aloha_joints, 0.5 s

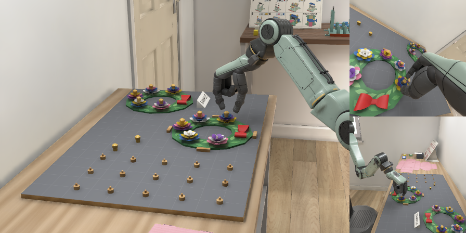R joints 46 28 101 11 -91 -14, 565 -409 73, 3 -2 -100, 89 -45 3, 14, tips 20 32 149, 20 79 151, 8 53 89, -13 48 80. Torso joints 544. Camera 461 947 550, 18 -92 -35, -98 -18 -3
[0.795, 0.483, 1.759, 0.200, -1.587, -0.253, 0.13, 0.020, 0.032, 0.149, 0.020, 0.079, 0.151, 0.008, 0.053, 0.089, -0.013, 0.048, 0.080, 0.544]

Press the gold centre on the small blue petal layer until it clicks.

[0.787, 0.490, 1.717, 0.194, -1.552, -0.254, 0.12, 0.020, 0.032, 0.149, 0.020, 0.080, 0.150, 0.008, 0.053, 0.089, -0.013, 0.048, 0.080, 0.544]
